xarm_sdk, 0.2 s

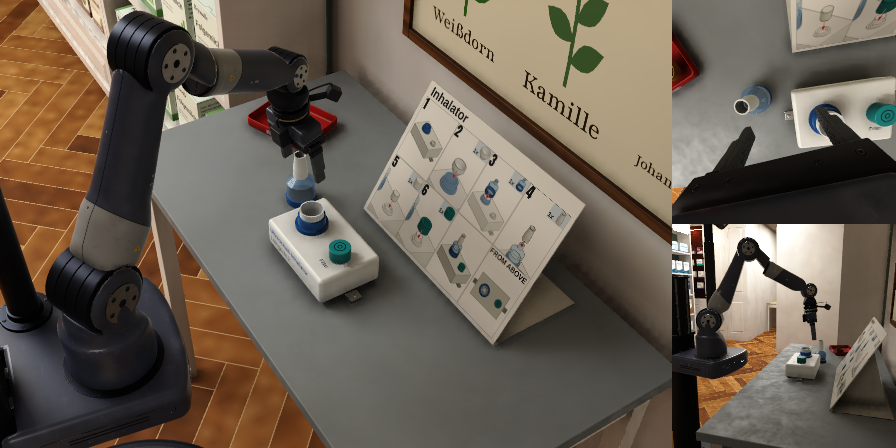R 490 257 153, 15 3 -99, 30 -95 1, 90. Camera 53 -981 1217, 28 68 -68, 93 -38 0
arm.set_servo_cartesian([490.2, 257.5, 152.9, 179.3, -8.6, 17.7])
arm.set_gripper_position(698)

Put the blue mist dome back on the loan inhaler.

arm.set_servo_cartesian([500.5, 297.9, 152.4, 179.4, -3.4, 20.3])
